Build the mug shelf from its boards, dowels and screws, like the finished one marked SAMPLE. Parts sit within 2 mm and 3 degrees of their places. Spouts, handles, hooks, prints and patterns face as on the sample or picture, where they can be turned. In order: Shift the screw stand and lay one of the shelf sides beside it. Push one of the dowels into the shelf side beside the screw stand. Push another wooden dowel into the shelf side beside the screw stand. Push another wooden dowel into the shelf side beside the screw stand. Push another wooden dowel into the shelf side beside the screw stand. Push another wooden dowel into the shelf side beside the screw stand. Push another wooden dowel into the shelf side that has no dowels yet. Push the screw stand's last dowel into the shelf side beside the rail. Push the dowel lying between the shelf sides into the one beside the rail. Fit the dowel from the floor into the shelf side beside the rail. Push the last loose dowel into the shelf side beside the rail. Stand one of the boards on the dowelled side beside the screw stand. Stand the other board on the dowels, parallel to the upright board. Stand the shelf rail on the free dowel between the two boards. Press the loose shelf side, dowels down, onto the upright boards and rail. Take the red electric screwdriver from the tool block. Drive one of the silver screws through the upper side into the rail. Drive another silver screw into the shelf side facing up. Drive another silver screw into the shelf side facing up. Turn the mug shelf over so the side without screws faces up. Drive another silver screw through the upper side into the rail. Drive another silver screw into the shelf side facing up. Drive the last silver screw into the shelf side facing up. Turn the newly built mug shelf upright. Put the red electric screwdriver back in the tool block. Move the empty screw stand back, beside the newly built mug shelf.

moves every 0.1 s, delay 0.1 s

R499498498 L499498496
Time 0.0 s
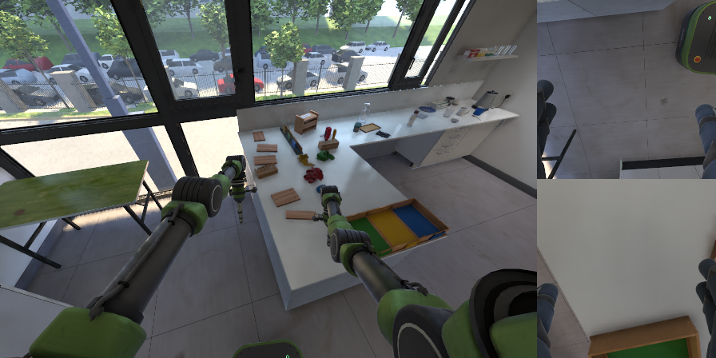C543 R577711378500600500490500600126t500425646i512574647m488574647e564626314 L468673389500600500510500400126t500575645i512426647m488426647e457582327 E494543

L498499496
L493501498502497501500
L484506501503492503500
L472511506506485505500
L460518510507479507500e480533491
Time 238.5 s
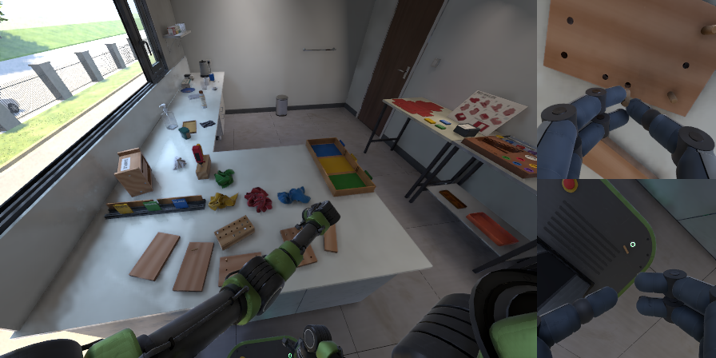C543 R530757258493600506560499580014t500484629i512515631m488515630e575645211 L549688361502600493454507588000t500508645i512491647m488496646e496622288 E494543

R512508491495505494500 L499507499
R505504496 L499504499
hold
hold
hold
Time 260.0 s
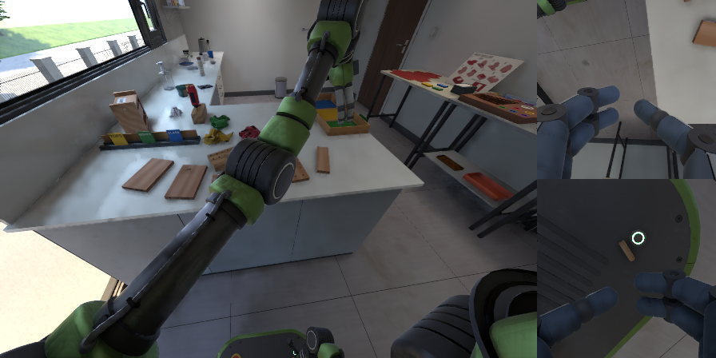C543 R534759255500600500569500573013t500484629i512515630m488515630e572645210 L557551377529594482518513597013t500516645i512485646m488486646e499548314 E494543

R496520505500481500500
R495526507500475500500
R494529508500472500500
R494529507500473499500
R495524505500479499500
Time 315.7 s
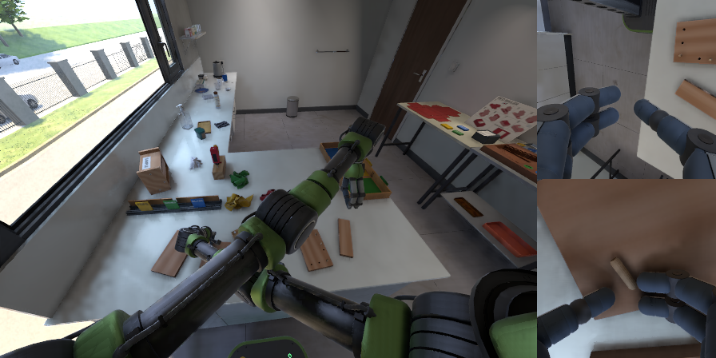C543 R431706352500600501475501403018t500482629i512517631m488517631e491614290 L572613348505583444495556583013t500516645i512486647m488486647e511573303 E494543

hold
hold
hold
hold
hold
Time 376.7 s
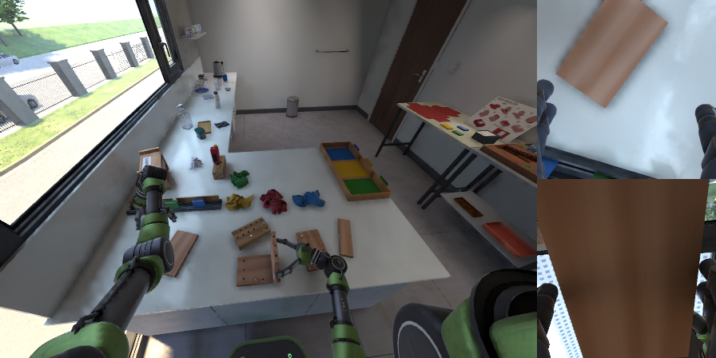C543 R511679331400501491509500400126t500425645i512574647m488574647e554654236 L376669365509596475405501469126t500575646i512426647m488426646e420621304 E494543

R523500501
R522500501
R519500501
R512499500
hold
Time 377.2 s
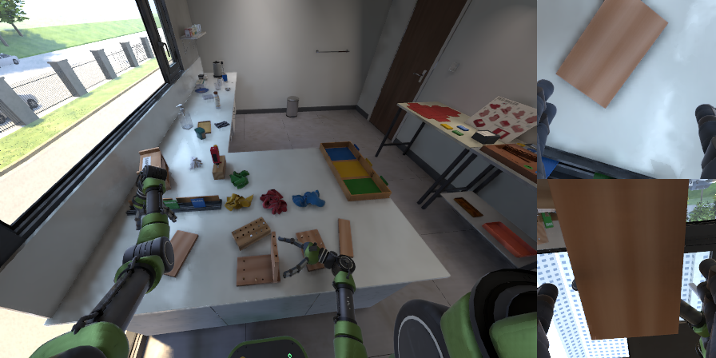C543 R519679332400501491509500400126t500425645i512574647m488574647e553655239 L376669365509596475405501469126t500575646i512426647m488426646e419621304 E494543

hold
hold
R506500502502498498500t500504500i500496500m500496500 L501501498501501500500
R513501506505496495500t500512500i500488500m500488500 L502502497501502500500
R524503512509492490500t500512500i500488500 L504505496502503500500
R534504517513488485500t500511499i500489499m500490499 L506507495502505500500
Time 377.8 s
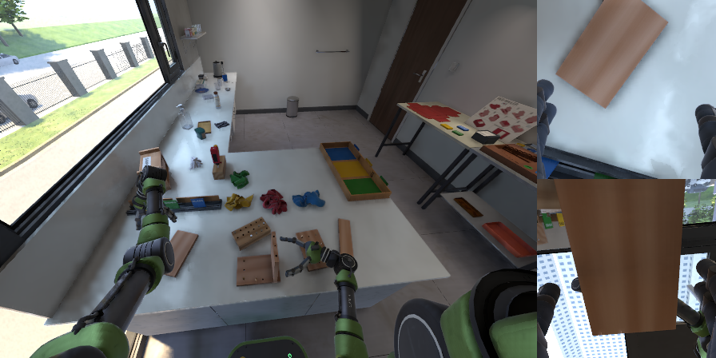C543 R521679332401503489511501401122t500430646i512569647m488569647e554655241 L376669365509597476405501470126t500575646i512426647m488426646e420622303 E494543

R544505522516485481500t500511499i500489499m500490499 L508510494503506500500
R551506526519483478500t500512500i500489500m500489500 L509511493504508501500
R554506527520482477500t500513500i500488500m500488500 L510514492505509501500
R555506527521481476500t500506500i500489500m500488500 L512516491505511501500
R555506527521481475500t500510500i500492500m500492500 L513519489506512500500
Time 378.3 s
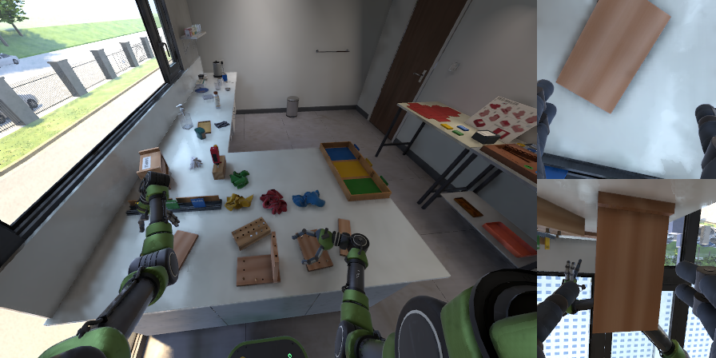C543 R539682341409532474533518407086t500448645i512551647m488552647e561654260 L379673363506598479402502479126t500575646i512426647m488426646e423629297 E494543

R555507527521481475500t500503500i500497500m500498500 L514521488507514500500
R554507527521481475500t500509500i500494500m500494500 L514523488508514500500
R554507526521481476500t500501500i500499500m500498500 L515523488508515501500
R554506526521481476500 L515524488507515501500
R554507526521481475500t500497500 L515523487507515501500
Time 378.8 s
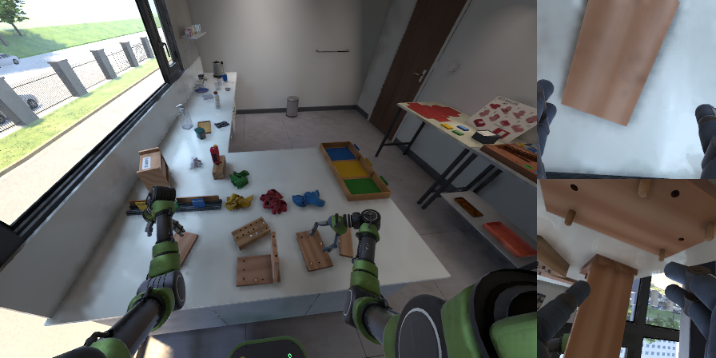C543 R562686352435569468564526427067t500458645i512542646m488543647e571648279 L384682359503599488400502498126t500575646i512426647m488426646e429640285 E494543

R553507526521481475500t500498500 L513523488507513500500
R553507525521481475500 L512521490506512500500
R553507525521481476500 L510520491505510500500
R552508524521481476500 L508518493504508500500
R548510523520483477500 L506517494503506500500
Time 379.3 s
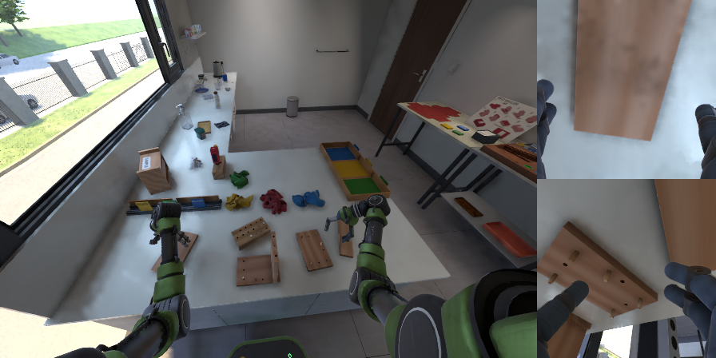C543 R585690363472594480588517455070t500456645i512543646m488543647e577642290 L390692355500600497401501517126t500575646i512426647m488426646e434647272 E494543

R542512520517485480500 L503514496503504500500
R530515514513489486500 L502512497
R519516508508493491500 L500509498
R508513502 L500506499
hold
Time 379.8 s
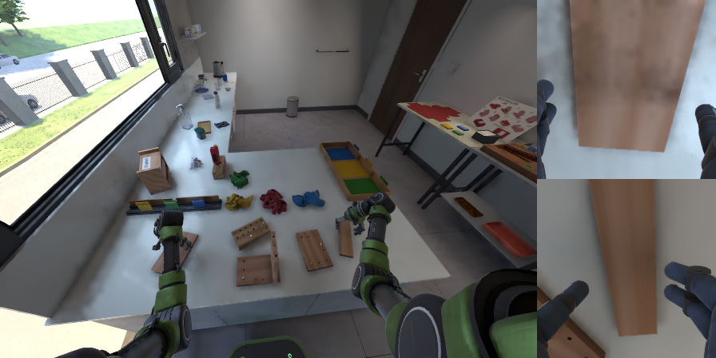C543 R602696372498600499597501476070t500455645i512543646m488543647e579641292 L391698354500600500403500523126t500575646i512426647m488426646e435649267 E494543

hold
hold
hold
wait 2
R499499500 L498500499
hold
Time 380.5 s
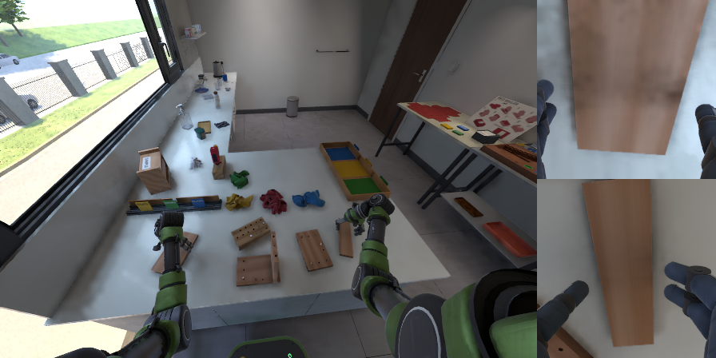C543 R603698372500600500597500476070t500455645i512543646m488543647e579641291 L391698354500600500403500523126t500575646i512426647m488426646e435649267 E494543

hold
R499499499 L499500499
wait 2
R499505499 L499504497
R499511499 L499509496
R500516499 L499514496
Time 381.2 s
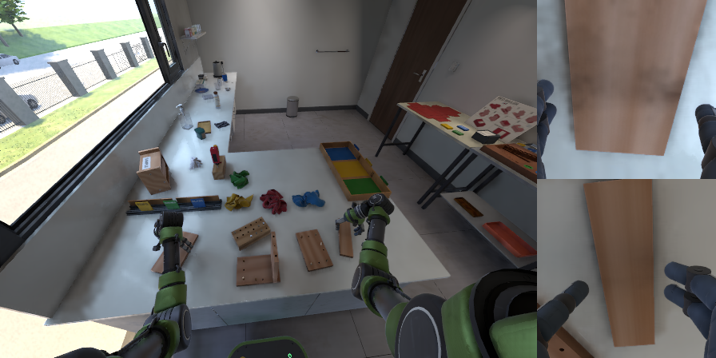C543 R603698372500600500597500476070t500455645i512543646m488543647e579641291 L391699354500600500403500523126t500575646i512426647m488426646e435649267 E494543

R500517499 L499516497
R500516499 L500516498
R500515499 L500514499
L500509499
R500505499
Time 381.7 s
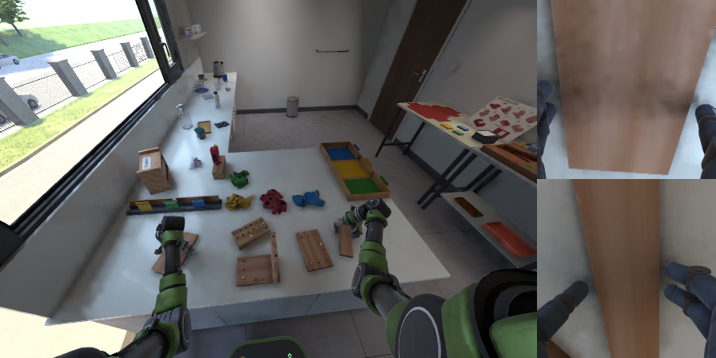C543 R603705372500600500597500476070t500455645i512543646m488543647e579640292 L391705353500600500403500523126t500575646i512426647m488426646e435650266 E494543

hold
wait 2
Rt500504500i500496500m500496500 Lt500496500i500504500m500504500
Rt500505500i500495500m500495500 Lt500495500i500505500m500505500
Rt500505500i500495500 Li500505500m500505500
Rt500505500i500495500m500495500 Lt500496500i500504500m500505500
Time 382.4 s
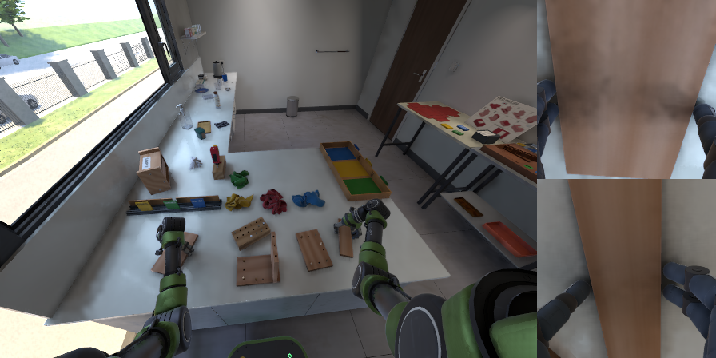C543 R603706372500600500597500476065t500458645i512541646m488541647e579640292 L390706353500600500403500523125t500572646i512430647m488429647e435650267 E494543

Rt500505500i500495500m500495500 Lt500496500i500504500m500505500
Rt500505500i500495500m500495500 Lt500496500i500504500m500505500
Rt500501500i500500501m500495500 Lt500494501i500504501m500505501
R499499499t500514497i500489498m500489498 Lt500476504i500517503m500517503
Rt500529491i500478495m500478495 Lt500459503i500530504m500531504
Rt500540484i500468491m500469491 Lt500454501i500535503m500536503
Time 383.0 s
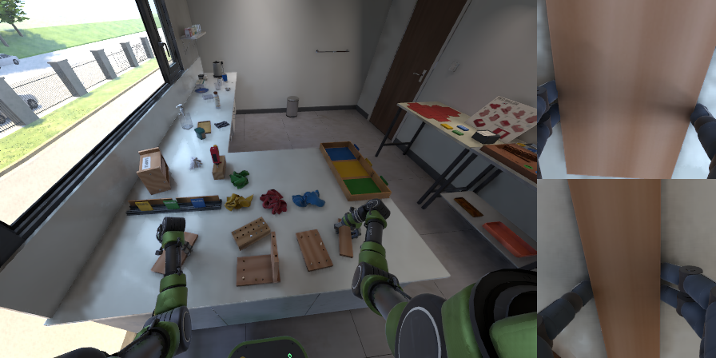C543 R603706372500600500597500476055t500464645i512536647m488536647e579640292 L390706353500600500403500523115t500566646i512434647m488434646e435650267 E494543

Ri500469491 Lt500454499i500537502m500538502
Rt500538485i500467490m500467490 Li500538501m500539501
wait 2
R500492499 L500491499
R500485499 L499482500
R500474499501500501500 L497470503503500502500
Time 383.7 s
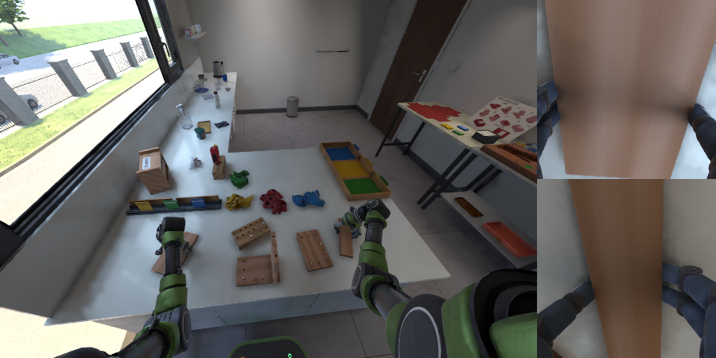C543 R603706372500600500597500476053t500466644i512536646m488536646e579640292 L391705353500600500403500523113t500564646i512434647m488434647e435650266 E494543

R500467499501500502500 L493463508507500504500
R499462499503500507500 L486465517516499508500
R499462500505501511500 L479473527524498511500
R499469500505501512500 L477478533531498513500
R500477500505501510500 L479478536534500513500
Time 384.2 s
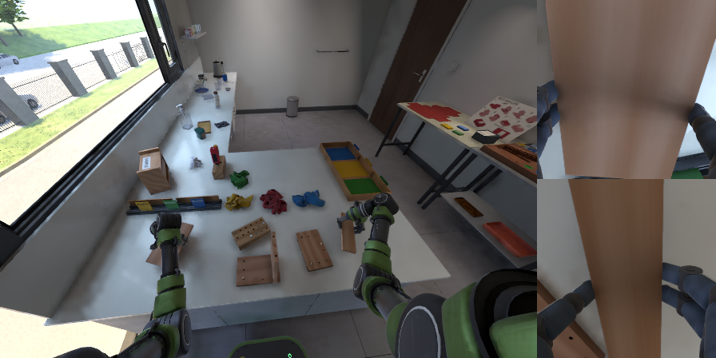C543 R602692372492600504597508476053t500466644i512536646m488536646e580641291 L386693360491598519403487520113t500564646i512434647m488434647e436650265 E494543

R500487500503501507500 L484474536535503512500
L490470534536505511500
L498466532536508509500
L507463529535512507500
L517462525534516505500
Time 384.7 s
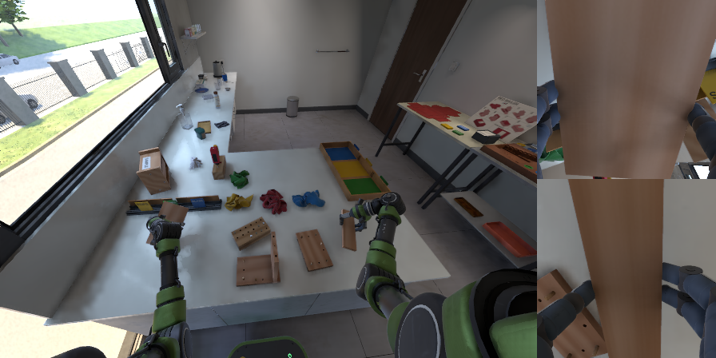C543 R602688373485599507595517475053t500466644i512536646m488536646e582640290 L380682376480575564407464513113t500564646i512434647m488434647e438652258 E494543

L526462520533518503500
L534461515532521501500
L542462509530524500500
L550466501526527498500
L556470495522529496500
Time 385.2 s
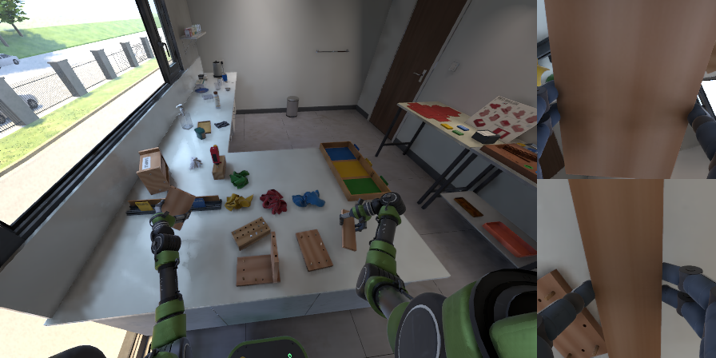C543 R602688373485599507595517475053t500466644i512536646m488536646e582640291 L393665384501538593413454519113t500564646i512434647m488434647e440654250 E494543

L559476488518530494500
L559482483514530493500
L559491476509531492500
L559496471505531491500
L558499466502531491500
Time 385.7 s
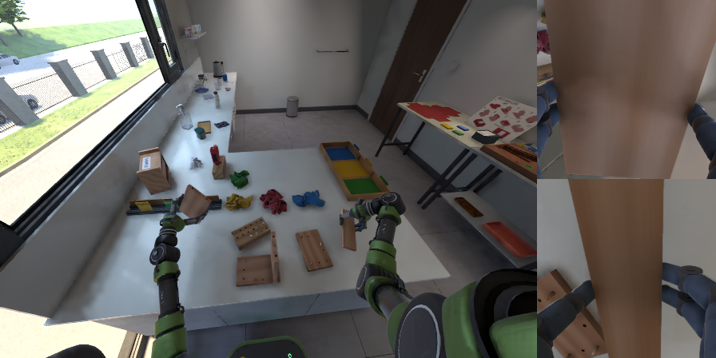C543 R602688373485599507595517475053t500466644i512536646m488536646e582640291 L419657379542515589423455544113t500564646i512434647m488434647e443655242 E494543

L556500463500530491500
L553502459498530490500
L550504456496529490500
L547506453494529490500
L544507451492529490500
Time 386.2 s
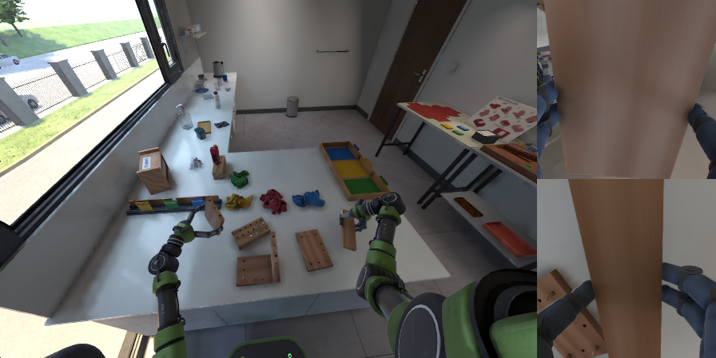C543 R602688373485599507595517475053t500466644i512536646m488536646e582640291 L442658362577508563443466574113t500564646i512434647m488434647e446655236 E494543

L541508448489528490500
L538508446487528490500
L535509445486527491500
L532510445485526492500
L530513453486521493500
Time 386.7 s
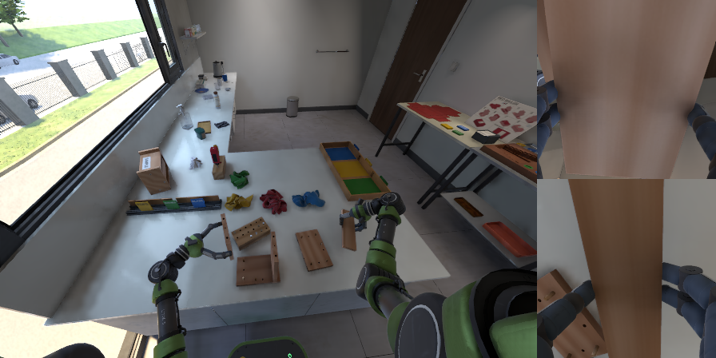C543 R602688373485599507595517475053t500466644i512536646m488536646e582640291 L460662340596504527473486595113t500564646i512434647m488434647e448655231 E494543

L529517464489516495500
L526519478493510496500
L521518489497506498500
L513512496
hold
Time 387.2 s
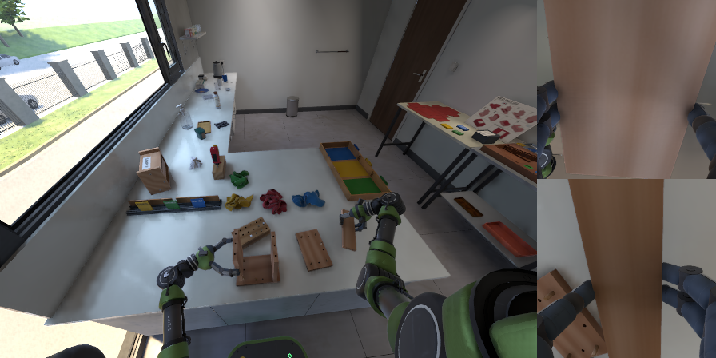C543 R602688373485599507595517475053t500466644i512536646m488536646e582640291 L471669328600500508492500600113t500564646i512434647m488434647e450654227 E494543

hold
L500499499
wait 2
L500503498
L499506498
L499508498
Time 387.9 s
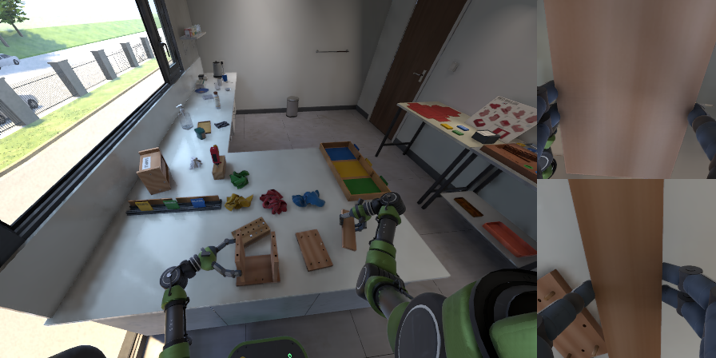C543 R602688373485599507595517475053t500466644i512536646m488536646e582640291 L472670328600500508492500600113t500564646i512434647m488434647e449654227 E494543

L499507498
L499505498
L500505498
L499505499
L500505499
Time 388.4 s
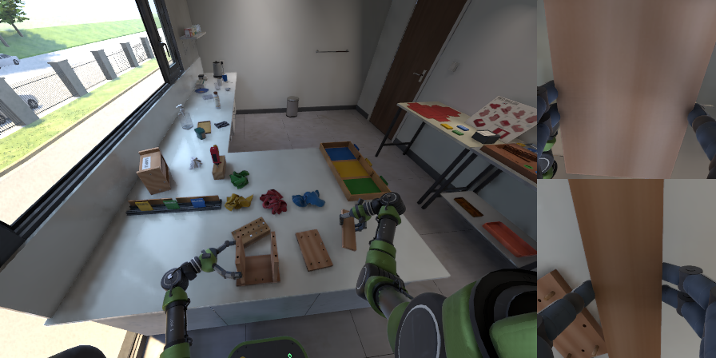C543 R602688373485599507595517475053t500466644i512536646m488536646e582640291 L472673327600500508492500600113t500564646i512434647m488434647e449655227 E494543

hold
hold
Rt500537487
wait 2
L499504499
L499508499
L500512499
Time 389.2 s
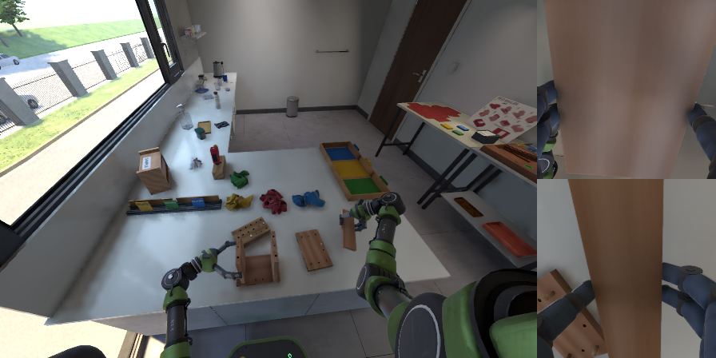C543 R602688373485599507595517475053t500466644i512536646m488536646e582640291 L472674328600500508492500600113t500564646i512434647m488434647e449655227 E494543

L500514499
L500516499
L500517499
L500518499t500455499i500537502m500538502
L500519499
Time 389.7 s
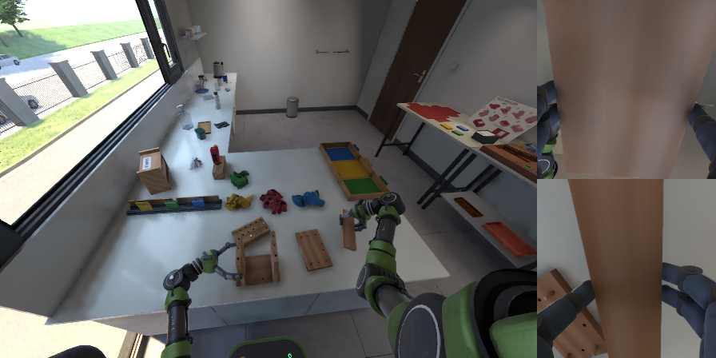C543 R602688374485599508595517475053t500466644i512536646m488536646e582640292 L472678328600499508492500600113t500564646i512434647m488434647e449655229 E494543

hold
L500513498
hold
hold
L500505498t500466501i500528503m500529503
L500499498t500489502i500509502m500510502
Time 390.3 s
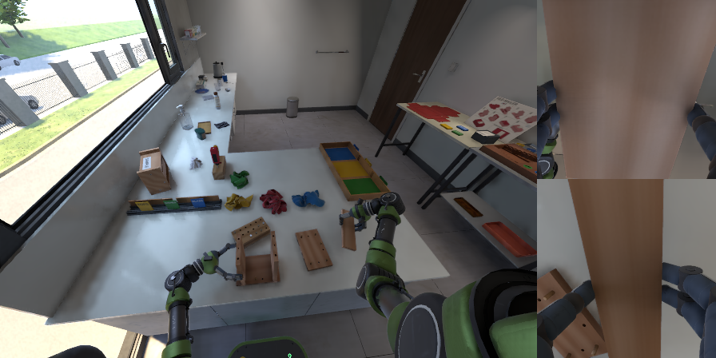C543 R602688374484599508595517475053t500466644i512536646m488536646e582640292 L472680329600498508492500600113t500564646i512434647m488434647e448655231 E494543

L500498498t500501500i500499500m500499500
Lt500502500i500498500m500498500
Lt500503500i500497500m500497500
Lt500503501i500497501m500497501
Lt500508500i500495500m500495500
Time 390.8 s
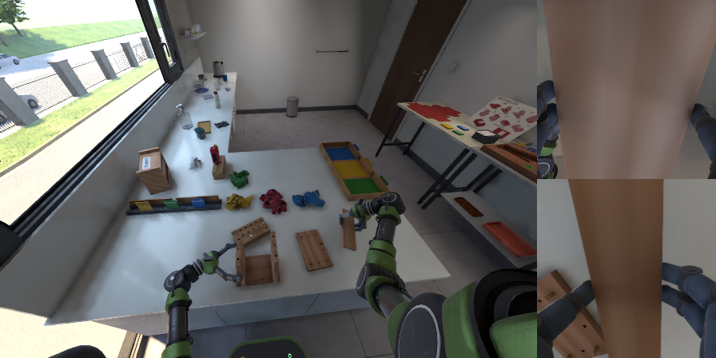C543 R602688373485599507595517475053t500466644i512536646m488536646e582640291 L472680327600500508492500600120t500567645i512431646m488431646e449655228 E494543

hold
Lm500498500
hold
hold
R497499505503501498500 L492499499
R494499513507503495500 L484499498
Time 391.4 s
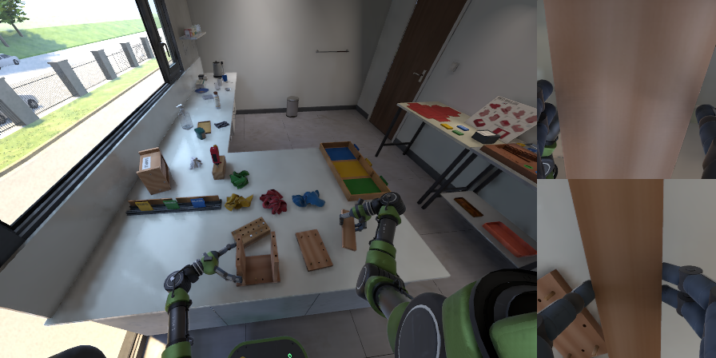C543 R602688373485599507595517475053t500466644i512536646m488536646e582640291 L472680327600500508492500600126t500575645i512425646m488426646e449655228 E494543

R489498525513505492500 L473499497500500501500
R484495535519507488500 L465498496501499503500
R478489543525508485500 L462494496502497509500
R473483546530509483500 L462491496503495513500
R468473544533508483500 L469490496503495514500
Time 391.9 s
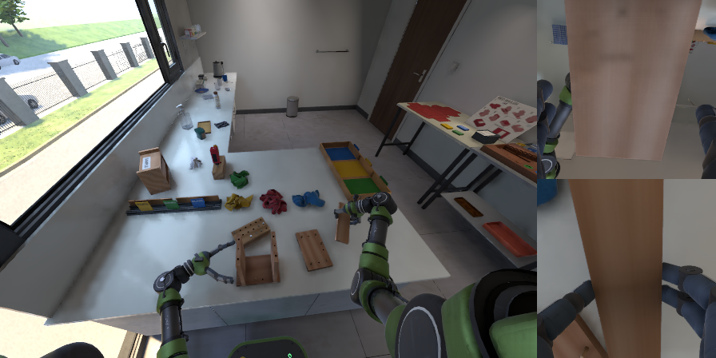C543 R598687384498596526595510471053t500466644i512536646m488536646e576643288 L462679327600503509491499600126t500575645i512425646m488426646e449655231 E494543

R464465540534507483500 L477492496503496512500
R460458532534505484500 L487496497
R456453525534504485500
R453450516533502486500
R451449509531501487500
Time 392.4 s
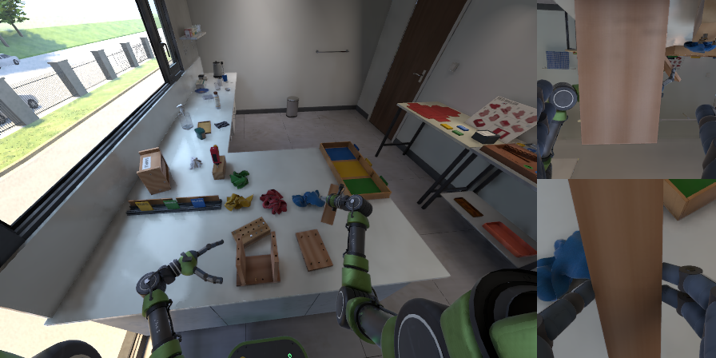C543 R584674402522572565594503465053t500466644i512536646m488536646e564650278 L453677326597518515486494599126t500575645i512425646m488426646e450655230 E494543

R451449501529500489500 L500499499
R451449494528499490500
R451450488526499492500
R451451484525498493500
R451453479523498494500
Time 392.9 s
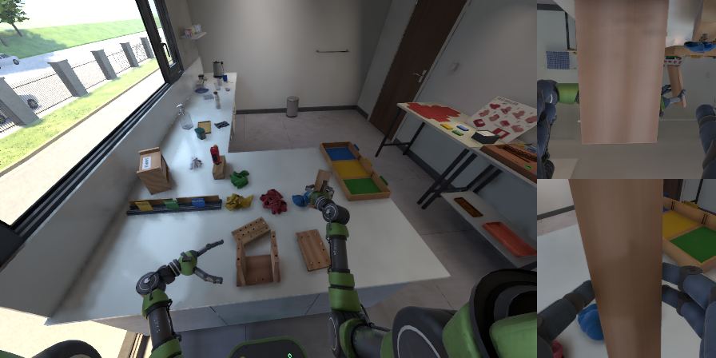C543 R564652404532535588594502465053t500466644i512536646m488536646e557654265 L453677326597517515486494599126t500575645i512425646m488426646e450655230 E494543

R453455475522497494500
R453456470521497495500i500466489m500467489
R454457467521496496500
R455459464520496497500
R455461460519496497500
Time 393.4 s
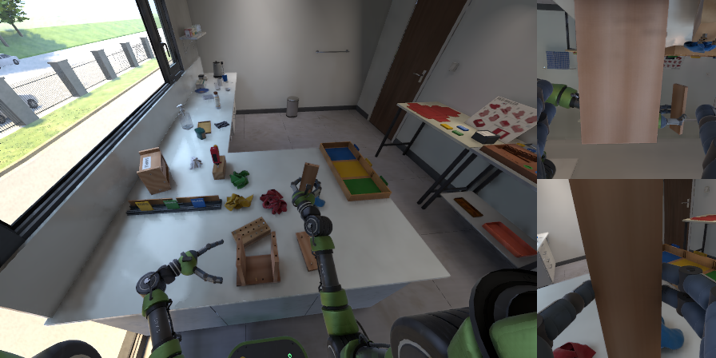C543 R544632394530504595595505470053t500465644i512536646m488536646e555655253 L453677326597517515486494599126t500575645i512425646m488426646e450655231 E494543

R455462457519495498500
R455463453519494499500
R457465450518494500500
R459468448516494500500
R462473446514494501500
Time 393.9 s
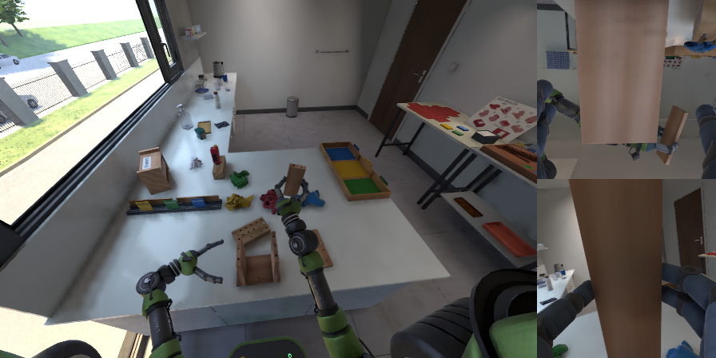C543 R525616376524477594597509478053t500465644i512535646m488535646e558655242 L453677326597517515486494599126t500575645i512425646m488426646e450655231 E494543

R463478444513494502500
R465483441511494503500
R466488439509493503500
R467496438506492503500
R467504437503492502500
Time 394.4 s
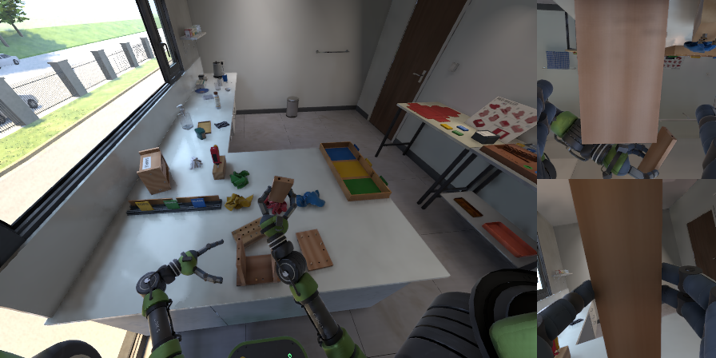C543 R510608353517462591598515488053t500465644i512535646m488535646e567653232 L453677326597517515486494599126t500575645i512425646m488426646e450655231 E494543

R469516439499491502500
R471527442496490501500
R475540449492490499500
R478549455490491497500
R483557462487492495500
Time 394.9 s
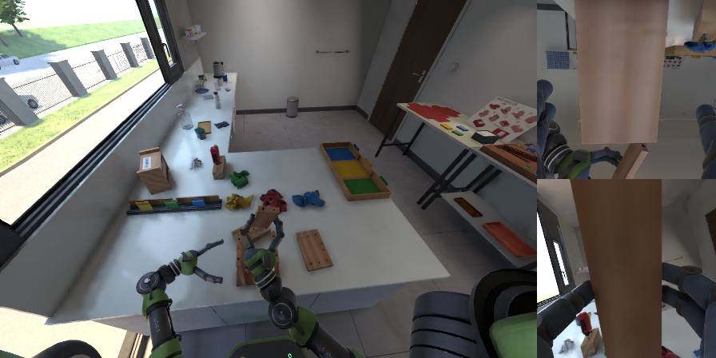C543 R498615329506463593598518501053t500465644i512535646m488535646e583649230 L453677327597517515486494599126t500575645i512425646m488426646e450655231 E494543

R487561467486493494500
R491564472485495493500
R495565475485496492500
R499567478485497490500
R502566481485497490500
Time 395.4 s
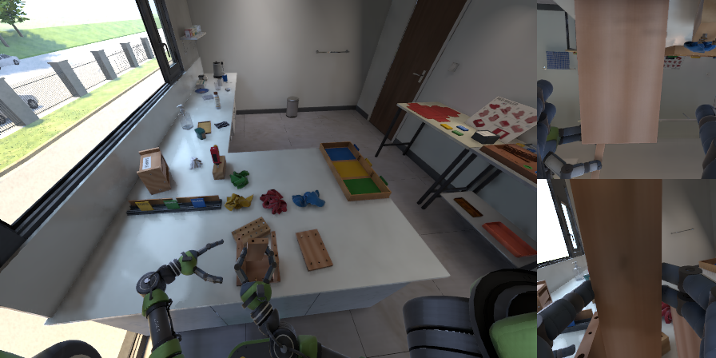C543 R492640316495482598599511507053t500465644i512535646m488535646e594646236 L453677327597517515486494599126t500575645i512425646m488426646e450655231 E494543

R503560490488498491500
R503552500491499493500
R501540510
R500528514497500498500
R499516511
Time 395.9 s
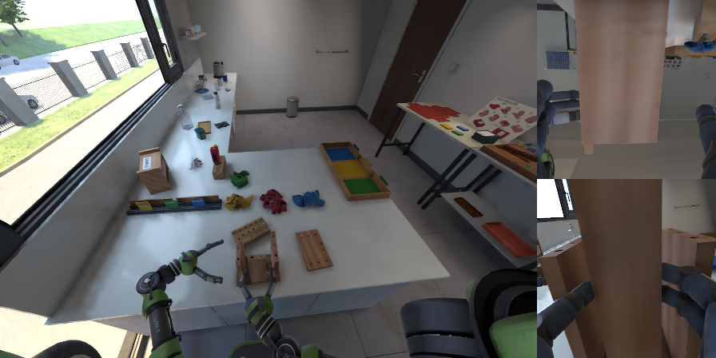C543 R492665313491499600600500509053t500465644i512535646m488535646e596646238 L453677327597517515486494599126t500575645i512425646m488426646e450655231 E494543

hold
R500502501
hold
hold
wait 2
R501502500502501500500
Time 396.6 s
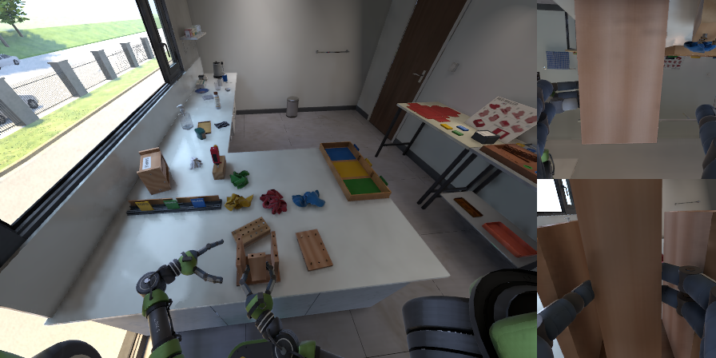C543 R492669316492500600600500508053t500465644i512535646m488535646e593646236 L453677327597517515486494599126t500575645i512425646m488426646e450655231 E494543

R501505500503502500500
R501507500503502501500
R501507499
R501506499501501501500
R500506499
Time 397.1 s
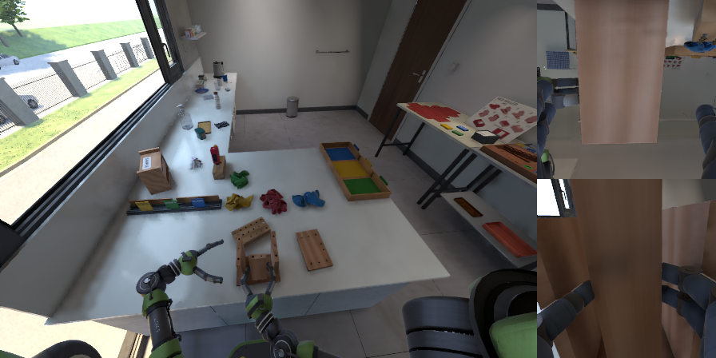C543 R493671316493497600600500507053t500465644i512535646m488535646e592647236 L453677327597517515486494599126t500575645i512425646m488426646e450655231 E494543

R500505499
R500505500
hold
hold
hold
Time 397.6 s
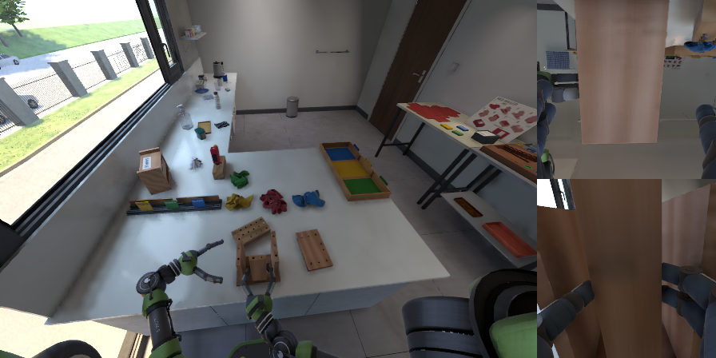C543 R493673316494497600600500506053t500465644i512535646m488535646e591647237 L453677327597517515486494599126t500575645i512425646m488426646e450655231 E494543

hold
R500503499
R500506499
R500509499
R500511500
R500512499
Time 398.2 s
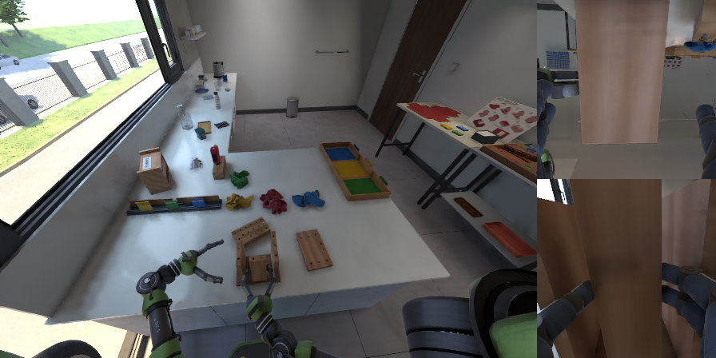C543 R492675316494497600600500506053t500465644i512535646m488535646e591648237 L453677327597517515486494599126t500575645i512425646m488426646e450655231 E494543

R500512499
R501513499
R501513500
R501513500t500539485i500468491m500468491
hold
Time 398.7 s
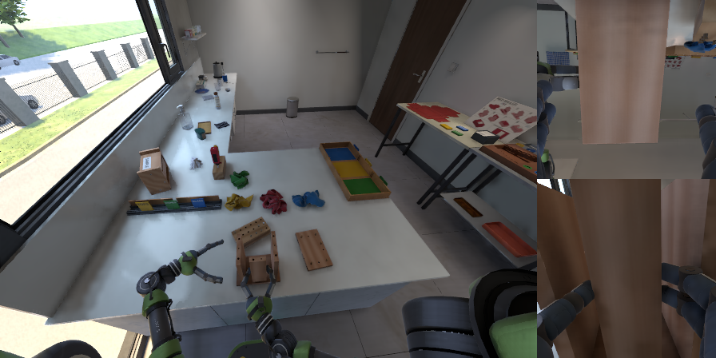C543 R492678317494495600600501506053t500465644i512535646m488535646e589648238 L453677327597517515486494599126t500575645i512425646m488426646e450655232 E494543

hold
hold
R501503500t500530490i500475494m500475494
R501497500t500511498i500491499m500491499
R501496500t500499500i500501500m500501500
Rt500498500i500502500m500502500
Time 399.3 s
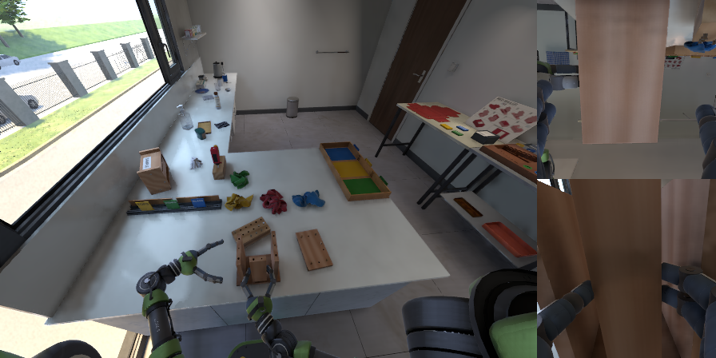C543 R493678317494497600600500506054t500464644i512536646m488536646e590648238 L453677327597517515486494599126t500575645i512425646m488426646e450655231 E494543

Rt500497500i500503500m500503500
R500498499t500497500i500504500m500504500
Rt500493500i500507500m500506500
Rt500494501i500505500m500505500
R500500499
